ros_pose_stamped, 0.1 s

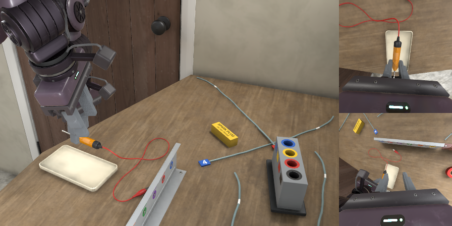R 458 -263 227, 15 27 -95, -2 -96 -27, 40. L 383 -133 92, -6 -2 -100, -45 -89 5, 17. Base. Camera 669 -773 578, -10 84 -53, 99 12 0
right_pose: {position: {x: 0.4582, y: -0.2627, z: 0.2266}, orientation: {x: -0.988, y: 0.018, z: -0.071, w: 0.136}}
right_gripper: {position: 0.0398}
left_pose: {position: {x: 0.3829, y: -0.1326, z: 0.0917}, orientation: {x: 0.973, y: -0.229, z: -0.027, w: 0.017}}
left_gripper: {position: 0.0166}
base: {forward: 0.0000, left: 0.0000, turn_left: 0.000}

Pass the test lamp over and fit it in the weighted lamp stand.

right_pose: {position: {x: 0.4564, y: -0.2510, z: 0.2267}, orientation: {x: -0.972, y: 0.031, z: -0.109, w: 0.204}}
left_pose: {position: {x: 0.3955, y: -0.1252, z: 0.1145}, orientation: {x: 0.959, y: -0.277, z: -0.014, w: 0.057}}
left_gripper: {position: 0.0000}
base: {forward: 0.0000, left: 0.0001, turn_left: 0.000}
